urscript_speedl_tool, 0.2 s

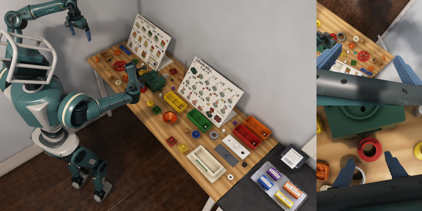R -139 1290 1192, 22 96 18, 63 0 -78, 63. L -455 866 1178, 0 100 0, -88 0 48, 110. Base. Camera 1371, 0 79 61, 100 0 0

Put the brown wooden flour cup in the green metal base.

speedl(in_tool([0.002, -0.002, 0.099, 0.00, 0.05, 0.01]), a=5) # right
rq_move(109) # right
speedl(in_tool([0.000, 0.000, 0.000, 0.00, 0.00, 0.00]), a=5) # left
rq_move(0) # left
set_base([0.000, 0.000, 0.00])
